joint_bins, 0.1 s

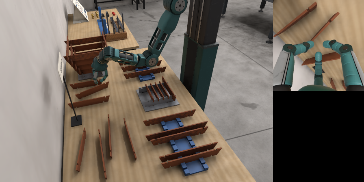R joints -2 21 97 -40 -85 -118, 564 -68 102, 24 -7 -97, -41 90 -17, 27, tips 0 -22 153, 19 11 153, -19 11 153. Torso joints 657. Base. Camera 632 1045 851, -22 -75 -62, -95 31 -5

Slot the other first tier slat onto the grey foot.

133 141 102 118 129 151 46 128 128 128 128 128 128 128 128 128 128 128 128 128
